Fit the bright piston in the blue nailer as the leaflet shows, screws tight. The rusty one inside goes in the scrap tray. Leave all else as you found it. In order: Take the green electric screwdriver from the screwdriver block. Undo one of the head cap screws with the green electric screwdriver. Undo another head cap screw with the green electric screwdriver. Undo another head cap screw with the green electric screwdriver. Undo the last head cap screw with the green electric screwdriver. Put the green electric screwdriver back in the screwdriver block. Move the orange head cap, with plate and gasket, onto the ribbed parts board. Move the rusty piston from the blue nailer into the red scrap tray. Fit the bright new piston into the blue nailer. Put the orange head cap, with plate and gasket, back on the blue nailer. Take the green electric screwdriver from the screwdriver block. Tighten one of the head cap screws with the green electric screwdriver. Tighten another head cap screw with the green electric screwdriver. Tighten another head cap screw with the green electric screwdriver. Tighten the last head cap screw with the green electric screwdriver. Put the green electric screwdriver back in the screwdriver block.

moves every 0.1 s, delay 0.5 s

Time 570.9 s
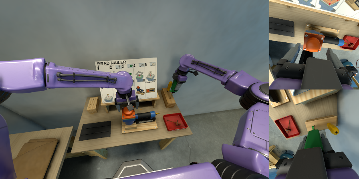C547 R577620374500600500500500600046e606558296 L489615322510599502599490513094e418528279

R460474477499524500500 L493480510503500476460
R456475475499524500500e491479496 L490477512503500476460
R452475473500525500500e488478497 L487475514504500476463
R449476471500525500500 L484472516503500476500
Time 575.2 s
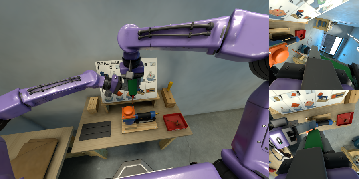C547 R496581330500600500599500514046e566516284 L498593339590542512542409505000e386562277

L491496513
L479491512
L467485505
L458480498
L454478491e477501472
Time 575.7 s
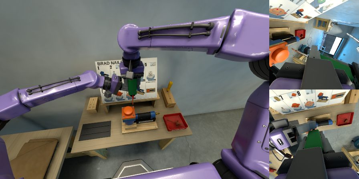C547 R496581330500600500599500514046e566516284 L498593339590542512542409505000e386562276

L456481480
R500500499 L458485468
R500507501500501500500 L460489456
R499514501 L461492447
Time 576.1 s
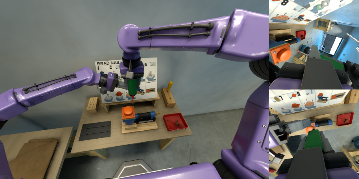C547 R496581330500600500599500514046e565516284 L489589342590542512542409506000e383562273

R499518501501501501500e502506507 L462494443
R499518500 L465495443
R500515500 L472496452
R501512500 L480497463
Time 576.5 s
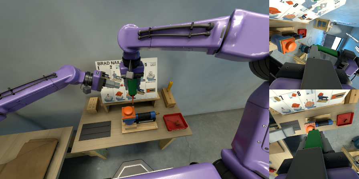C547 R496581330500600500599500514046e566516284 L475584334590542513542409505000e374562261

R501508500 L488499477
hold
hold
hold
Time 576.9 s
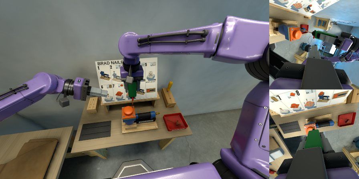C547 R496587331499600501599501513046e566518286 L464582317590542513542409505000e367567241

R500503500499500500500
R500503500
hold
hold
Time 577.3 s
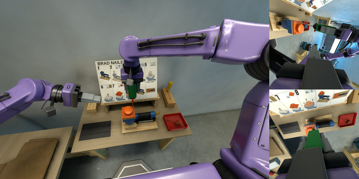C547 R496588331499600501599500513046e566518287 L460581312590542513542409505000e365569235

R500504500
R500505500
R500507500
R500508500
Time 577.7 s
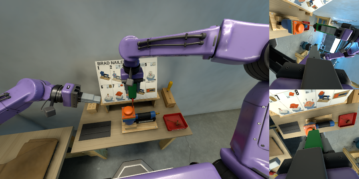C547 R496588331499600501599500513046e566518287 L460582311590542512542409505000e365569235

hold
L500500501
R500509501
hold
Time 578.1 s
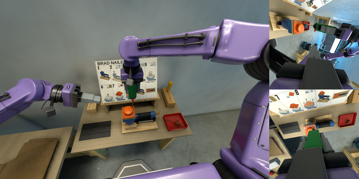C547 R496589331500600501599500513046e566518287 L460582311590542512542409505000e365569235

hold
R500508500
hold
hold
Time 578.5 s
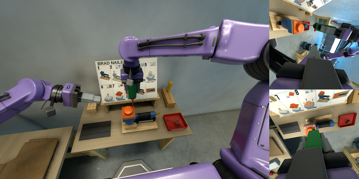C547 R496589331500600501599500513046e566518287 L460582311590542512542409505000e365569236

R500508501
hold
R500509500
hold
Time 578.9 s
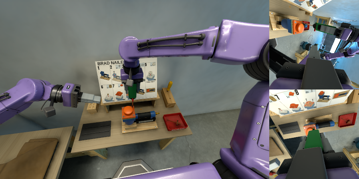C547 R496589331500600501599500513046e566518287 L460581311590542512542409505000e365569236

R500508500
hold
R500508501
hold
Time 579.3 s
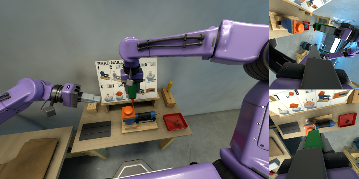C547 R496589331500600501599500513046e566518287 L460581311590542512542409505000e365569236

R500509501
hold
R500508500
hold
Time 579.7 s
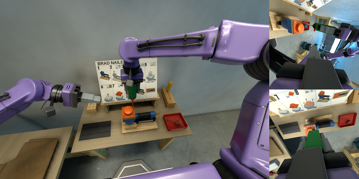C547 R496589331500600502599500513046e566518287 L460581311590542512542409505000e365569236

hold
R500509501
hold
hold
